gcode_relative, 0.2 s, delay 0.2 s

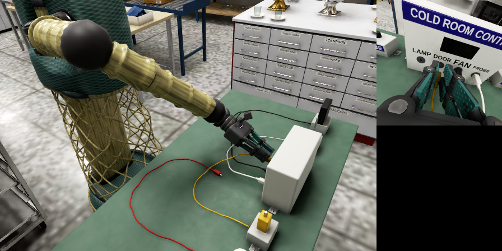R 910 -42 932, 90 1 -44, 1 -100 -1, 13. Camera 1130 -726 1583, -50 62 -60, 81 59 -6

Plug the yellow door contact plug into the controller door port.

G91 G1 X5.4 Y-0.3 Z0.0 A0.0 B-0.2 C-0.3 S0.0
